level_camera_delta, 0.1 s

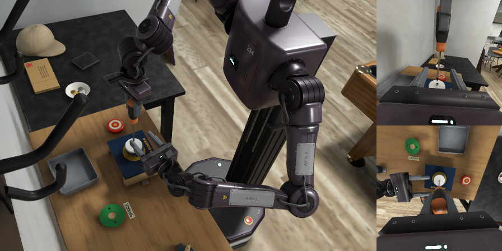R -80 756 693, 0 100 0, -67 0 75, 29. L -51 861 658, -63 5 78, 78 0 63, 56. Base. Camera 1047, 9 76 64, 99 -12 0

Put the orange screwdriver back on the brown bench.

R500497500500506500471 L498485503514499512500 B500500500
